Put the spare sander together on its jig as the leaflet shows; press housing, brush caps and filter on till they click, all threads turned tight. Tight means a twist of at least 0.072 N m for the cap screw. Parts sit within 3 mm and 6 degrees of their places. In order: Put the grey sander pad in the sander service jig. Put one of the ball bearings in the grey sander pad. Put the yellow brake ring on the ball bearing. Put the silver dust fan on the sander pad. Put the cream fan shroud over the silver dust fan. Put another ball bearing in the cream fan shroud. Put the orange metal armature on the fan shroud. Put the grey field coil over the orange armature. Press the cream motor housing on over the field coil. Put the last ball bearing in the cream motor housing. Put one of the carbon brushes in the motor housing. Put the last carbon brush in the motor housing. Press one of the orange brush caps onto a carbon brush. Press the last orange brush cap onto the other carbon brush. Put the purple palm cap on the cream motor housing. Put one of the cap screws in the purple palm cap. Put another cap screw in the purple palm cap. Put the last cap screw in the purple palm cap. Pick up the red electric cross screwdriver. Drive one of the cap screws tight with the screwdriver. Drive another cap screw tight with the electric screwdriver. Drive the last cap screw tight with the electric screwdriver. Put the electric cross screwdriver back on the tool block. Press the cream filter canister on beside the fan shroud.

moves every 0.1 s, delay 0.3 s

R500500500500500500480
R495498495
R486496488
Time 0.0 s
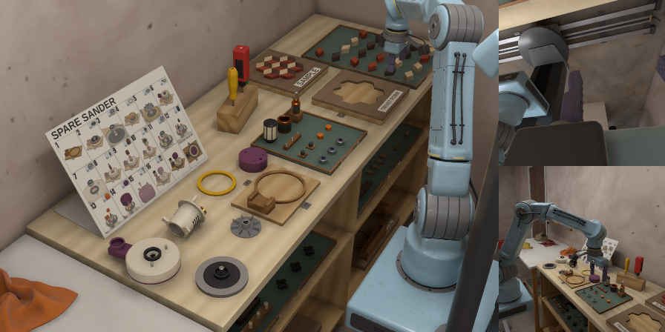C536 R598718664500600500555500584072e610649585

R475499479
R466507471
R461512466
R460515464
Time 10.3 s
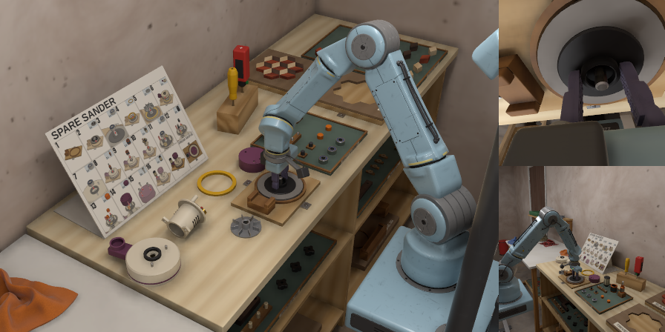C536 R516771601500600500555500584037e566658584

hold
hold
hold
R500500500500500500510
R500500500500500500507
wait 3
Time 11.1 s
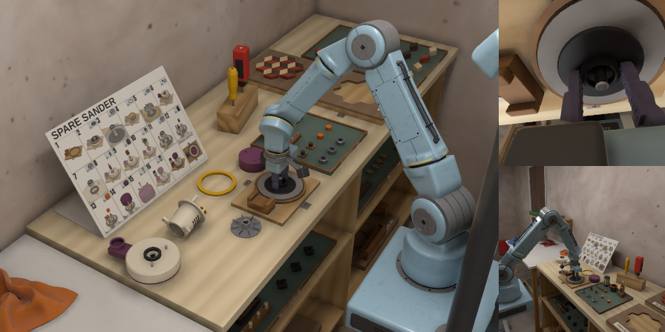C536 R516771601500600500555500584047e566658584

R499501499
R499500499
R500490499
R503480502
R511477510
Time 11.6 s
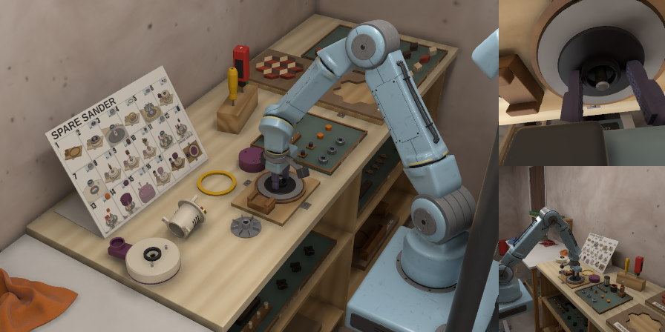C536 R515771600500600500555500584044e566658584

R520482520
R529490528
R536497534
R538502536
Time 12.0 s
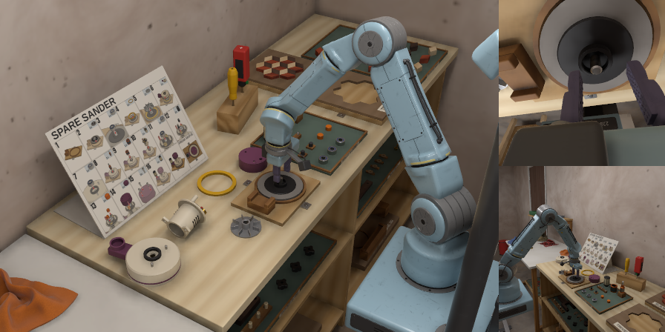C536 R519764603500600500555500584044e573654583

R538505536
R536509535
R534511533
R526513524e515509517
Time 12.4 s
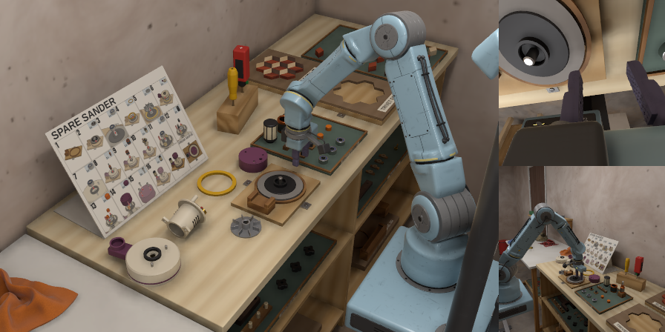C536 R534763618500600500555500584044e583653588

R517513515
R508508508
hold
R500500500
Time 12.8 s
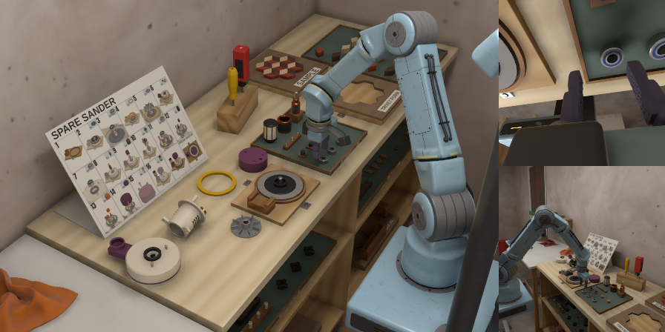C536 R547768629500600500555500584044e590657595

hold
R500502500
R500509501
R501515503
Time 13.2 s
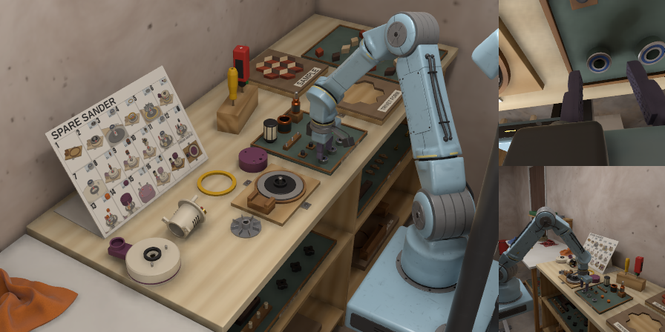C536 R548769631500600500555500584044e590657595

R502512503
R502504503
hold
hold
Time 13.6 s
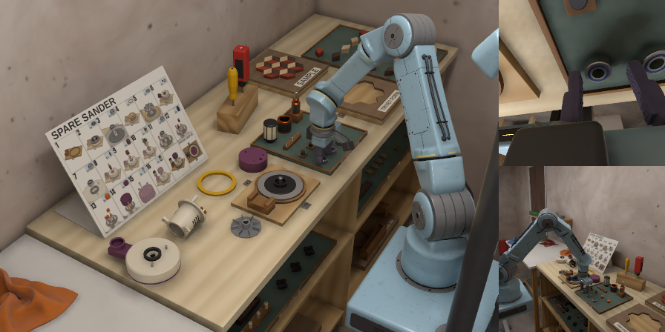C536 R549773632500600500555500584044e589660598

hold
R500500500500500500460
R500500500500500500460
R500500500500500500460
R500500500500500500468
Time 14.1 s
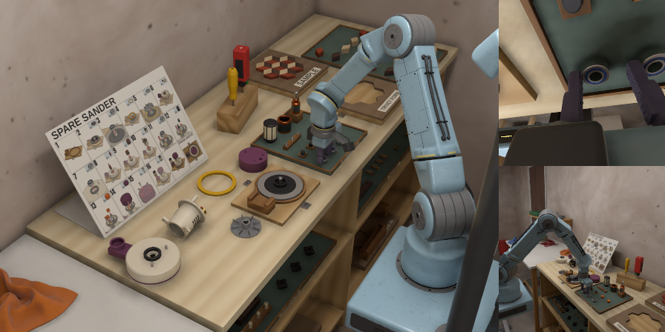C536 R549774632500600500555500584044e589660598

hold
hold
R499497499
R495488496
